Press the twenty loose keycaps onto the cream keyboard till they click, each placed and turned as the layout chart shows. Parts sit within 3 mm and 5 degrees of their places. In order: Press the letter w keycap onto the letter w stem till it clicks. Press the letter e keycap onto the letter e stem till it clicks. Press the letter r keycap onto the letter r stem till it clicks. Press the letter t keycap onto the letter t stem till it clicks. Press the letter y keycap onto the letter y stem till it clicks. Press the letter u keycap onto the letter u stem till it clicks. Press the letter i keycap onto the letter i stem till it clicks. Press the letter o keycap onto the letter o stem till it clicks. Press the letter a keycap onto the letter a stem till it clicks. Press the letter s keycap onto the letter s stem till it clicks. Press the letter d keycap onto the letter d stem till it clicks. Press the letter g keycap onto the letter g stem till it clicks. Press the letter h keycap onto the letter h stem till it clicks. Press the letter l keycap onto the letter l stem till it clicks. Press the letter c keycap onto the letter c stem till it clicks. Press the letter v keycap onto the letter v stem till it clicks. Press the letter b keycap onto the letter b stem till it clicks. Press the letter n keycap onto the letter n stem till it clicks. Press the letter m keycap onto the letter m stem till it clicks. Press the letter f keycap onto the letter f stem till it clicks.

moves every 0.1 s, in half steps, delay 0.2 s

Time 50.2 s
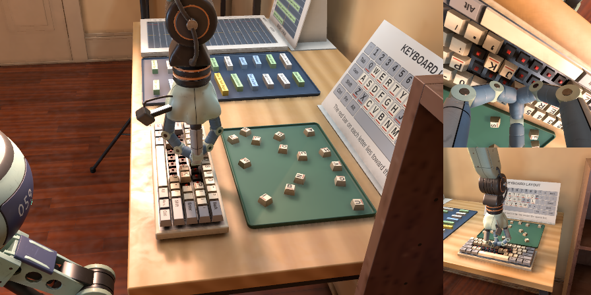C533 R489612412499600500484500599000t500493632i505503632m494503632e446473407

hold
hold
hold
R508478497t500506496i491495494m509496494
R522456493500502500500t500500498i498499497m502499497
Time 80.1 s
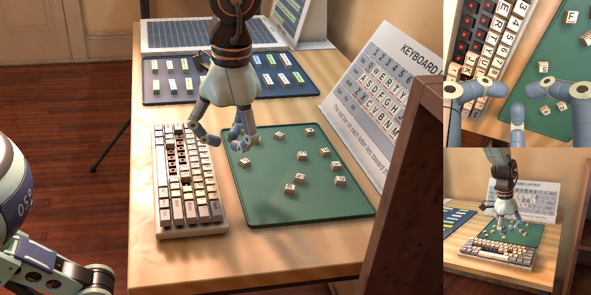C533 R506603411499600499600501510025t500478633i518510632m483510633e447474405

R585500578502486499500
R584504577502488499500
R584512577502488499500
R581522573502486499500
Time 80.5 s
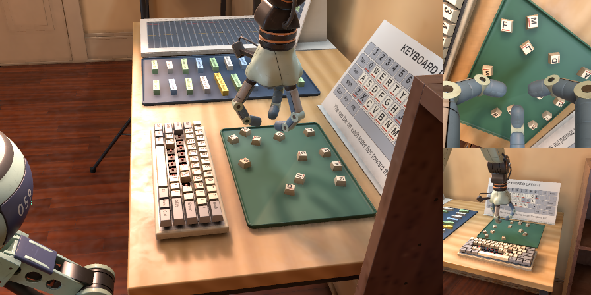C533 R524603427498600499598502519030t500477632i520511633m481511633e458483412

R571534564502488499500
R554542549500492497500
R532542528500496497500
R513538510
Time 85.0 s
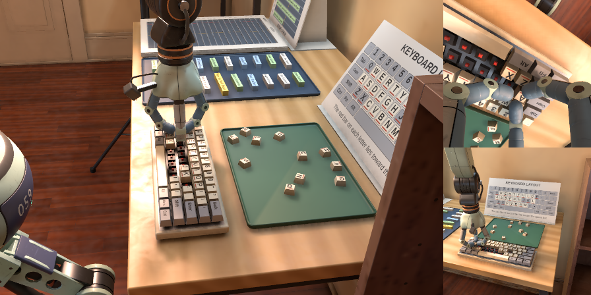C533 R480612431499600499485501599014t500486631i514507633m486506632e443472415

hold
Rt500498500i498500498m502501498
Rt500495501i501502500m498503500
Rt500493501i504504500m496504500
Rm495504501
R500496500
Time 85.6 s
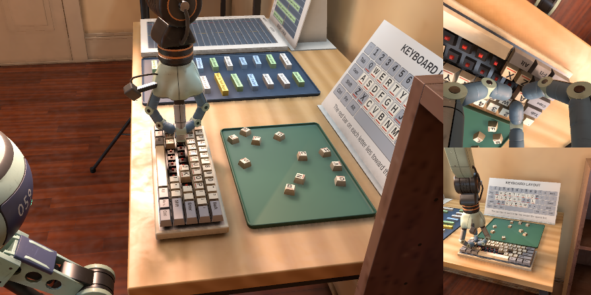C533 R480612431499600499485501599017t500483632i515508632m486508632e443472415

R500494500m498501500
R500494500
hold
hold
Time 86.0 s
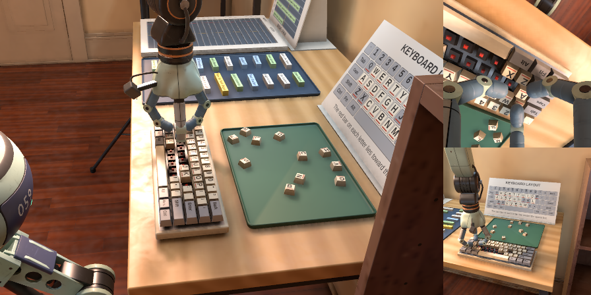C533 R480612431499600499485501599026t500479632i518510633m481511633e443472415

hold
R500500503t500505500i496498500m504498500
R498500504
R498500507t500505500i496498500m504498500
R498500507t500504500i496497500m504498500
R499500506t500504500i496497500m504498500
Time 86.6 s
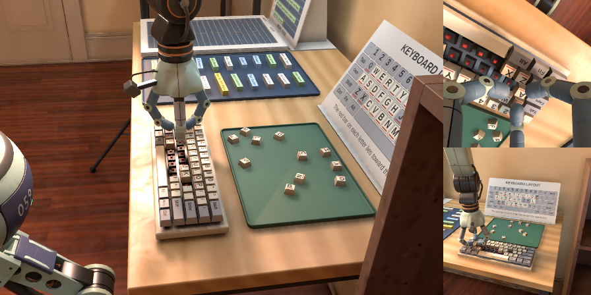C533 R480611432499600499485501599023t500481632i517510633m483510633e443472415

R500500503t500504500i496497500m504498500
R500502503t500504500i495498500m504497500
R500504500t500504500i495498500m504497500
R500506500t500504500i495498500m504497500
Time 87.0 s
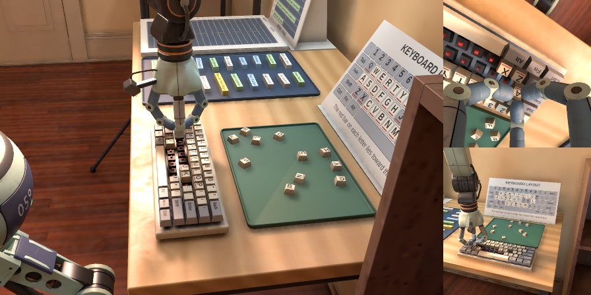C533 R480611433499600499485501599011t500487632i512506633m488507633e443472415

R500508500t500504500i495497500m505498500
R500512500t500505500m505498500
R500516500t500501499i498498498m502499498
R500520500t500504497i494496496m506497496
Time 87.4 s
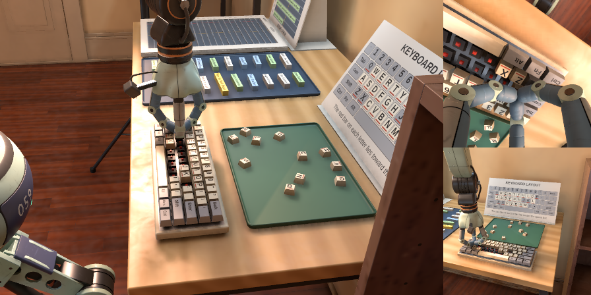C533 R480613433499600499485501599000t500492633i507504633m492504633e443472416

R500524500501500502500t500507495i491494493m509495493
Rt500508496i490494494m510495494
R500520500
R498502501
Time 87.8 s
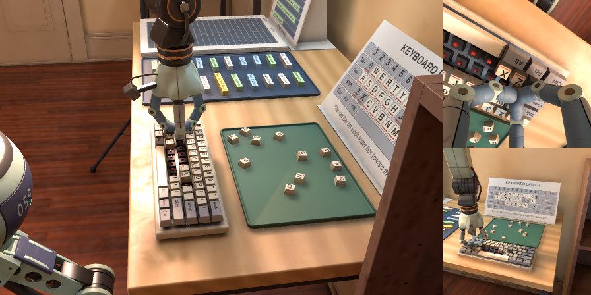C533 R480613433500600500485500599000t500492632i506504632m492503632e444473416

R498486501
R499486498500500500500
R499492498
hold
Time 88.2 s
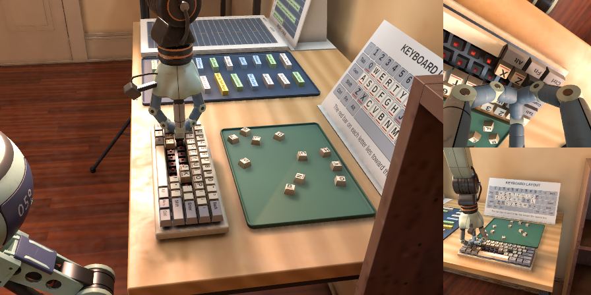C533 R480612433499600500485500599000t500493632i505503632m494503632e443472416

hold
hold
R502484499500508500500
R508470497500520500500t500503497i494496495m506497495
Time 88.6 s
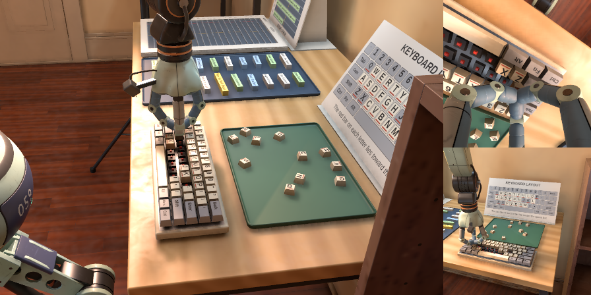C533 R480611433499600500485500599000t500493632i505503632m494503632e442472415

R518470491500546500500t500494499i504502498m497502498
R530480486500574500500t500485501i513508500m488507500
R539490482500594500500t500485501i514509501m486508501
R541498481500606500500m489507502
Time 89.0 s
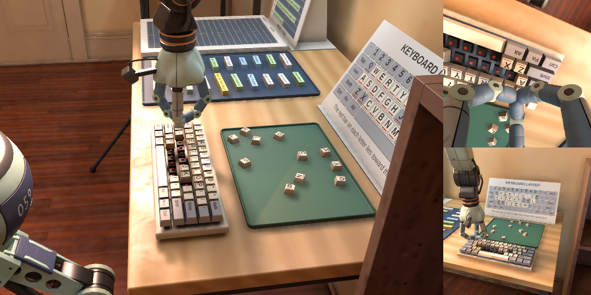C533 R482607432499600500502500600000t500492632i506503631m493503632e440470413

R542500479500610500500
R544500481500610500500t500499500i502500501m499501501
R544502481500610500500
R542502479500612500500
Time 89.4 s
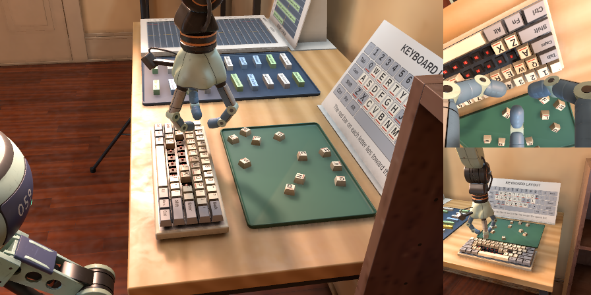C533 R492605427499600500577501563030t500477633i519512632m480511633e443471412

R542500479500612500500
R542500479499610498500
R544504481499610498500
R541510481500606500500
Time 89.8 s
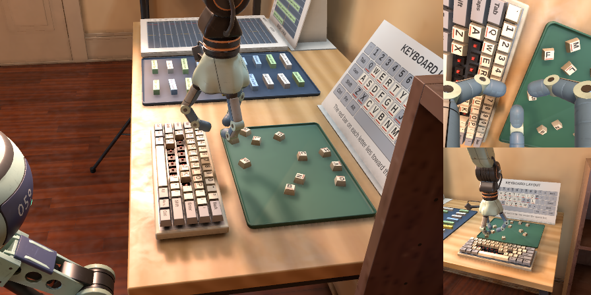C533 R500606423499600500600501496030t500477633i520511633m480511633e447474411

R533522484500586500500
R526534487500566500500
R513538494499538498500
R504536499499514498500
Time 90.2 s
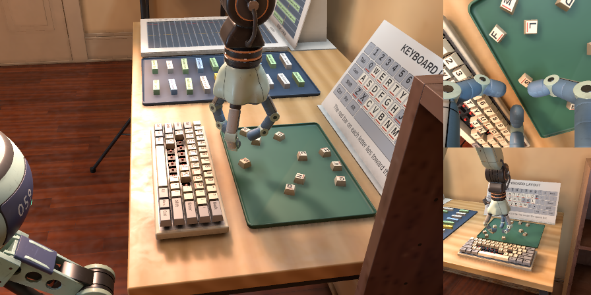C533 R509609419499600500565501424030t500477633i520511633m480511633e453478410

R500522500
hold
hold
hold
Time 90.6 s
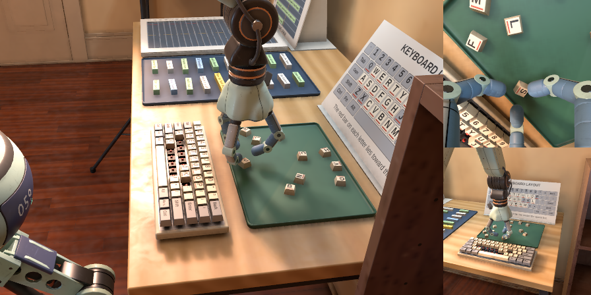C533 R510615418499600499556500417030t500477633i520511633m480511633e458483410

R501512502t500506500i495498500m505497500
R500522500
R500516500t500505500i495497500m505497500
Rt500504499i495497499m504498499
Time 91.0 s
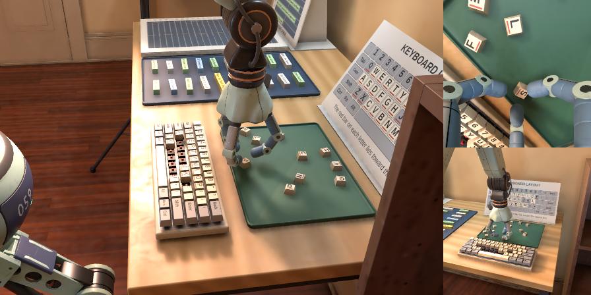C533 R510617419499600499556500417025t500480633i518510633m482510633e459483410

Rt500501499i499499499m501500499
Rt500501499i497498498m504498498
Rt500501499i496498497m505498497
Ri496498498
